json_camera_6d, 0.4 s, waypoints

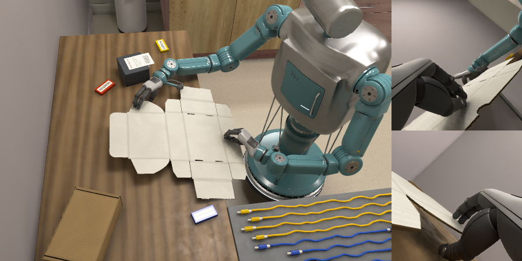R -219 -95 1478, -46 89 6, -28 -8 -96, 52, tips 15 13 124, 21 80 125, 4 80 125. L 132 24 1465, -70 -5 71, 42 78 46, 0, tips 15 -42 123, 22 -51 125, 4 -50 125. Base. Camera 1940, 6 -62 -79
{"right": {"position": [-0.219, -0.095, 1.478], "rotation": [0.844, 0.451, -0.290, -0.283, -0.084, -0.955], "gripper": 0.052, "thumb": [0.015, 0.013, 0.124], "index": [0.021, 0.080, 0.125], "middle": [0.004, 0.080, 0.125]}, "left": {"position": [0.132, 0.024, 1.465], "rotation": [0.580, -0.622, 0.526, 0.416, 0.782, 0.465], "gripper": 0.000, "thumb": [0.015, -0.042, 0.123], "index": [0.022, -0.051, 0.125], "middle": [0.004, -0.050, 0.125]}, "base": [0.000, 0.000, 0.000]}

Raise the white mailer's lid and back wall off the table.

{"right": {"position": [-0.218, -0.092, 1.475], "rotation": [0.844, 0.452, -0.290, -0.283, -0.084, -0.955], "gripper": 0.053, "thumb": [0.015, 0.013, 0.124], "index": [0.021, 0.080, 0.125], "middle": [0.004, 0.080, 0.125]}, "left": {"position": [0.104, 0.007, 1.438], "rotation": [0.580, -0.621, 0.527, 0.417, 0.782, 0.464], "gripper": 0.000, "thumb": [0.015, -0.044, 0.123], "index": [0.021, -0.048, 0.124], "middle": [0.004, -0.049, 0.125]}, "base": [0.000, 0.000, 0.000]}
